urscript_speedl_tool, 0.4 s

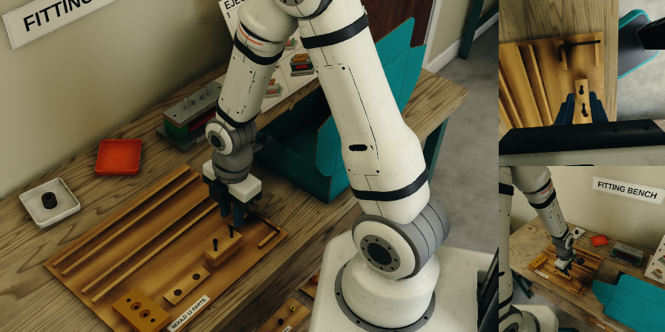R -33 948 826, -1 100 0, 73 1 -69, 24. Base. Camera 1913, 0 70 71, 100 0 0

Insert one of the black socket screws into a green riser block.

speedl(in_tool([0.001, -0.001, 0.003, 0.00, 0.00, 0.00]), a=5)
rq_move(198)
set_base([0.000, 0.000, 0.000])
